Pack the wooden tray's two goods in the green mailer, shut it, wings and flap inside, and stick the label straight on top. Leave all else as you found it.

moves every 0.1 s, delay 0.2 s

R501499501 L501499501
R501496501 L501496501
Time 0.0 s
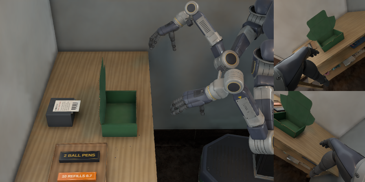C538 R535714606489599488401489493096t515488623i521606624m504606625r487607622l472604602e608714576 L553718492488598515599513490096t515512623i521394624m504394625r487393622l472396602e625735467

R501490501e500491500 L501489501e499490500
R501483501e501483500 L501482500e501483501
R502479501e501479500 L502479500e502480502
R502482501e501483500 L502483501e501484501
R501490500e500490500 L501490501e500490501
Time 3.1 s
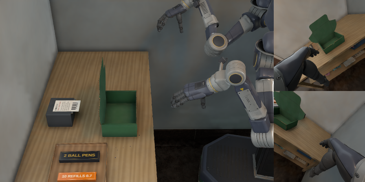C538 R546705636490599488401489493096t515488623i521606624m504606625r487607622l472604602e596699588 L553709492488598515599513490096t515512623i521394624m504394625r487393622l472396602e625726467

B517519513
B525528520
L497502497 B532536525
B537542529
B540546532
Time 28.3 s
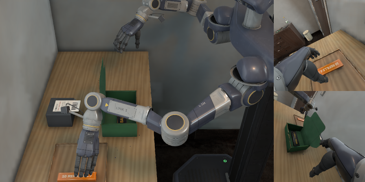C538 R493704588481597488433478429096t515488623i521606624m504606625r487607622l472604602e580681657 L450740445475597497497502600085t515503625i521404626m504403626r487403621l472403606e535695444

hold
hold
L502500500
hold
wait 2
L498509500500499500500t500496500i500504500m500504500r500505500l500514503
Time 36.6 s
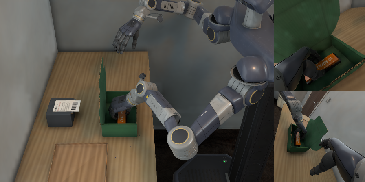C538 R490704585477596486452476416087t515496624i521596625m504599625r488599622l472599605e574686654 L485751529500597525599504485036t515481625i521430626m504432626r487434622l472435609e542706439

R494499493502487505500t500501500i500499500m500499500 L510458495498513505500t500515500i500482500m500484500r500480500l498476499e500473486
R494499494502487505500i500501500 L509460494498515506500t500519500i500478500m500480500r500474499l499476497e503475485
R494499494502486505500t500494499i500503499 L508468492498515507500t500513499m500483499r500481499l502487497e507480484
R494498493502486505500 L505476490498516507500e510486484
R494499493503487505500 L503483488497516507500r500497500l502498499
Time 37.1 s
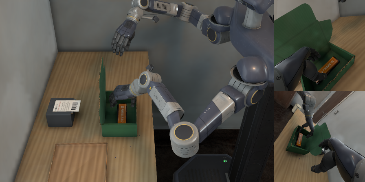C538 R486704583472595483474476406082t515499625i521596626m504597625r488597622l472597606e566688651 L489733527496598522593512465075t515500625i521408626m504411626r487409622l470408608e543694431

R494499493503487505500 L502487488497516507500
R494499494502487505500 L502488488498517507500
R494499494502487505500 L502489487498517506500
R494499494502487505500 L502489487497517507500
R494499494502487505500 L502488488497516507500
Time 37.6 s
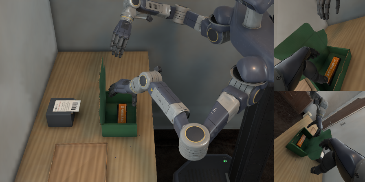C538 R481703579468592479504479402084t515498624i521597625m504597625r488597622l472597606e557689646 L490724520489598519573521435084t515503624i521404626m504404625r487403622l473405606e550691423

R494499494502486505500 L502488488497516507500e509500492
R494498494502486505500 L502488488497517507500e508500493
R494499494502487505500 L502488487498517507500
R494499494502487505500e484492487 L502488487498517507500
R494499494503487505500 L502489488497517507500
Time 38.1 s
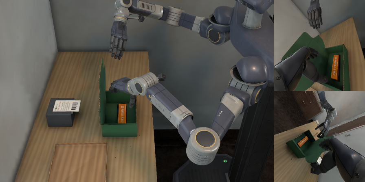C538 R477703575466590474531484406084t515498624i521597625m504597625r488597622l472597606e549688640 L490718513481596519546525415084t515503624i521404626m504404625r487403622l473405606e555691419

R494499494503487505500 L500490488497516507500
R494499494502487505500 L499490488497516507500
R493498494502487505500 L497490488497517507500
R493499494502487505500 L495491488497517507500
R494499494502487504500 L492493488497516507500e491497506
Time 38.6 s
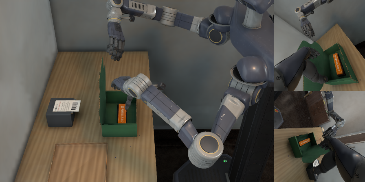C538 R473702572464588469554492417084t515497624i521597625m504597625r488597622l472597606e541684632 L489712506475595521514525404084t515503624i521404626m504404625r487403622l473405606e555694420

R495499494502487504500 L490493488497516507500
R496499495502490504500 L489493488497517507500
R497499497502493503500 L488494488497517507500
R499499499501496502500 L488494489497516508500
L489493489497516508500
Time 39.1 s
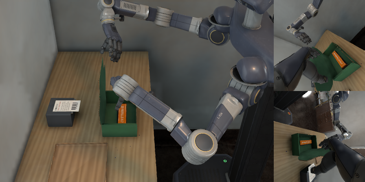C538 R470702569465587464571499430084t515497624i521597625m504597625r488597622l472597606e535680624 L483708500470592525480519404084t515503624i521404626m504404625r487403622l473405606e550693424

L489494488497516507500e485487512
L488494488497516507500e485485513
L488494488497516507500
L488494489497516507500
L489494490497515507500
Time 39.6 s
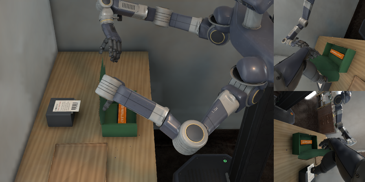C538 R470702569465586464572500430084t515497624i521597625m504597625r488597622l472597606e535680623 L476705494466589530452511413084t515503624i521404626m504404625r487403622l473405606e543687430

L491494490497513506500
L493495492498510505500
L496497495499507503500
L499498498499504502500
L500499499
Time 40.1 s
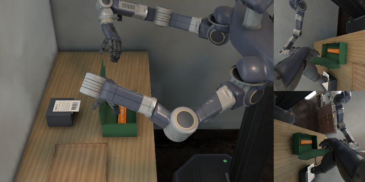C538 R470702569465587464572500430084t515497624i521597625m504597625r488597622l472597606e535680623 L471703489464587535432502427084t515503624i521404626m504404625r487403622l473405606e537681437

hold
hold
R499509496t500505500i500494500m500496500r500496500l501487504 L500509505t500494500i500503499m500505500r500504500l500509503
R497519492t500506500m500495500r500495500l501485504e497506495 L498518509r500505500l500513503
R495524490t500506500i500494500m500495500r500495500 L497523511t500494500i500504500m500505500r500505500
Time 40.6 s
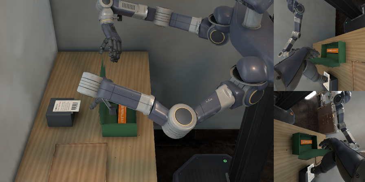C538 R470702569465586464572500430084t515498624i521596625m504597625r488597622l472597606e534681623 L470703489464586535430500429084t515502624i521404626m504404625r487403622l473405607e537682438

R495524491t500506500i500493500m500495500r500495500l500494500 L496523511500499500500t500494500i500506500m500505500r500505500e497507505
R496524491500501500500t500506500i500493500m500495500r500495500l500496500 L497523511499498500500t500494500i500506500m500505500r500505500l500504500e497508505
R498521491501502500500t500505500i500494500m500495500r500495500l500496500 L499520510499497500500t500494500i500505500m500505500r500505500l500504500e498510504
R501513494501504500500t500505500i500494500m500495500r500495500l500495500 L502513507500496499500t500495500i500506500m500505500r500505500
R504505497500507500500t500505500i500494500m500495500r500495500 L504505502500494499500t500495500i500506500m500505500r500505500l500504500
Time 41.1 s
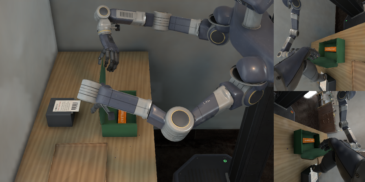C538 R466717563465587465571500429063t515508624i521584625m504588625r488588622l473580609e533686620 L468717495464587534432500427064t515492624i521413625m504413625r487412622l473420609e536687440

R505501500500508499500t500505500i500495500m500495500r500495500l500496500 L505501501500493500500t500495500i500505500m500505500r500505500l500504500
R506499500501507499500t500505500i500495500m500495500r500495500l500495500 L506499500500492500500t500495500i500505500m500505500r500505500l500504500
R506499500501507500500t500504500i500495500m500495500r500495500l500499500 L506499500499492500500t500501500i500505500m500505500r500505500l500504500
R505499500500507500500t500499500m500495500r500495500l500501500 L505499500499493499500i500505500m500505500r500505500l500504500
R505499500500508499500i500496500m500495500r500495500 L505499501500493499500i500505500m500505500r500505500l500499500
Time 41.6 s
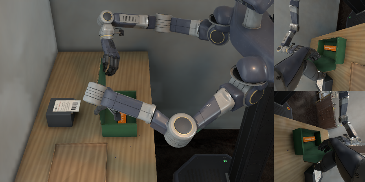C538 R468718562462588470562500422050t515514624i521577625m504581625r488581622l473574609e537689625 L469718496461587529441500419051t515486624i521420625m504420625r487419622l473425609e540691435

R505499500500508499500i500496500m500495500r500495500 L505500500500492499500i500505500m500505500r500505500
R506500500500508499500i500496500m500495500r500495500 L505500500500492500500i500505500m500505500r500505500
R506500499501508499500i500496500m500495500r500495500e506499508 L506499501500491500500i500504500m500505500r500505500
R506499497501511499500i500496500m500495500r500495500l499500500e507498509 L506499503499489499500i500504500m500505500r500505500l499499500e507500492
R506499495500514499500i500496500m500495500r500495500e507500509 L506499505499487498500i500504500m500505500r500505500e507498492
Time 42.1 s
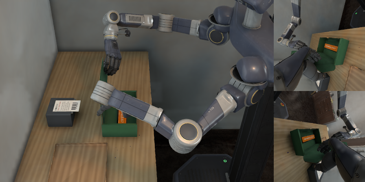C538 R470718563459588476550500413045t514512624i521570625m504573625r488573622l473577609e540690630 L471718496458588522453500412046t514489624i521428625m504428625r487427622l473424609e543693431

R506499493500515498500i500496500m500495500r500495500 L506499507500485498500i500504500m500505500r500505500e506499493
R506499492501516498500i500496500m500495500r500495500 L506499508500484498500i500504500m500505500r500505500e505499494
R505499492501515498500i500496500m500495500r500495500 L505499508500484498500i501504500m500505500r500505500e504497495
R505499493500514498500i500496500m500495500r500495500 L504499508499486498500i501504500m500505500r500505500
R504499493500514498500i500496500m500495500r500495500 L504499507499487498500i500504500m500505500r500505500
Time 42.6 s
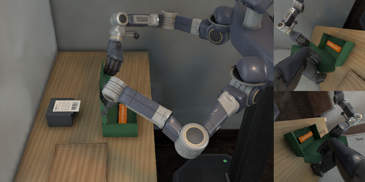C538 R473718560457590490523500403039t514510624i521564625m504564625r488565622l473577609e544689635 L474718499457590509481500402040t514491624i521435625m504436625r488435622l473423609e547692426

R504500493500513498500i500496500m500495500r500495500 L504500507500487498500i500504500m500505500r500505500
R503500493500513498500i500496500m500495500r500495500 L503500507500487498500i500505500m500505500r500505500
R503500493500513498500i500496500m500495500r500495500 L503500507500487498500i500505500m500505500r500506500
R503500493500513498500i500496500m500495500r500495500e498489499 L502500508500487498500i500505500m500505500r500506500e498490500
R502500493500512498500i500495500m500495500r500495500e497488498 L502499507500487498500i500505500m500505500r500506500
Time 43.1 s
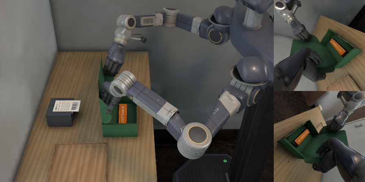C538 R474718556460592501498500400032t514510624i521557625m504557626r488557622l473576609e545686636 L475718502460592498505500400032t513490624i521442625m504444625r488443622l473423609e548689425

R501500494500510498500i500495500m500495500r500496500 L501499506501489498500i500505500m500504500
R501499495500508499500t501506500m500499500r500496500l499500500 L501500505501492499500i500505500
R502500497t502519498i500495497m500498498r500496500l499499500 L501500503t502482498i499505497m500502498r500503500l499500500
Rt503531494i499490494m500495496l499498500 Lt504468494i499511494m501505496l499501500
R501499500499501500500t504538489i499486492m500492495 Lt504460490i499514492m501507496
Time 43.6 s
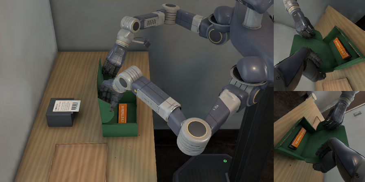C538 R475718554463593507482500402024t514512624i521552625m504551626r488551622l473576609e544681635 L476718505464593492522500402026t513490624i521448626m504449625r488449622l474424609e547685425

Rt503525492i499492496m500495497r501495497l500498500 Lt503471491i499510495r501505497
R501499501500500500500t502522492i500490497m501491497r501492496l500498500 Lt503476491i499511496m500510497r501508496l500502500
Rt502522492i500489496l500498500 Li501513495m500511496
Rt503525491i500486495m501488497l500498500 L501499499t503475490i500514494
Rt503528489i499487494m500490496l500498500 Lt503472489i498513494l500502500
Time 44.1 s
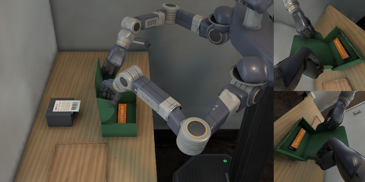C538 R475718554463593507482500402000t515531622i519543622m505547623r487551623l473573609e544682636 L476718505463593492522500402000t515469622i520457622m507454624r487450622l473425609e547685426

Rt504530488i499487493l500498500 L501499499500499500500t503470488
Rt504532487l500498500 Lm499509495
Ri498489494l500498500
Lt504470488l500502500
hold
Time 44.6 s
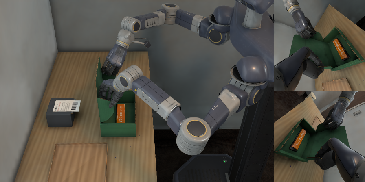C538 R475718554463593507482500402000t515530623i520541622m503546625r487550622l472570609e544682635 L476718505464593492522500402000t515470623i521459622m505455624r486450622l472427609e547685426

Ri498487493m503490494r501495498l500498500
R502501501500501502500 L502501499500499502500r502506497l501502500
R506503500500501506500 L507503500500499506500
R511506500500501511500l501498500 L512506501500499511500
R515509499500501515500 L515508502499499514500
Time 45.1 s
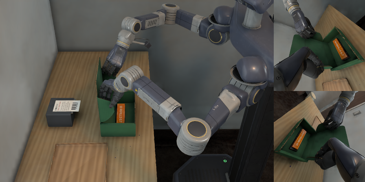C538 R476719553460591507482499402000t515530623i520541622m503546625r487550622l472568609e545682637 L477719505460591492522501402000t515470623i521459622m505454624r487450622l473430609e548686424

R517511499500501516500m503489494l501498500e517509514 L516510503499499516500t505470487m501510494r501505498l500502500
R517512499500501517500e518512514 L516512503500500517500
R516514499499501517500e519522512 L516513502501500517500
R515515499499500517500 L515515500500500517500i498512493m502509495r501503499l500502500
R513516500500500517500 L514516500500500518500e526539497
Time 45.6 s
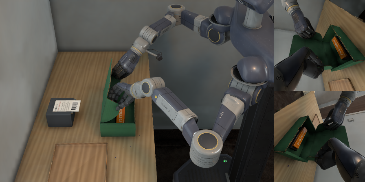C538 R483724553434575507482493402000t515530623i520541622m503545625r487548622l472567609e555689644 L484724506435575491521507402000t515470623i521459622m503455624r487452622l472432609e558695418

R512517501500500517500i498487492m502490493r501498499l500498500 L512516500500499518500
R511518502499501518500 L511517499500499517500i498513492r500502499l500502500
R510519502499501518500 L511518498500500517500
R509519502500501517500i498486492l501498500 L510518498499500518500
R508519502500501517500 L508518499499499517500m502510493l500502499
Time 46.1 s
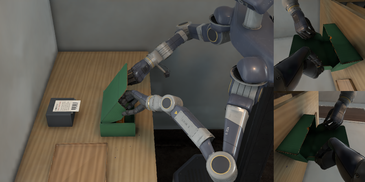C538 R490733553412547506486486402000t515531623i520542622m504545624r487549622l472565609e573718643 L491733506412547491517513402000t515470623i520458622m503455624r487451622l472434609e577720419

R506519502500500516500 L507518499500499516500
R505517502500500514500t505531487r500498499l500498500 L505516499500500515500
R504514502500501512500 L504513499500500512500
R502511501499501509500 L503510499500500509500
R501507501499500505500m501488493l501498499 L502506499500500505500
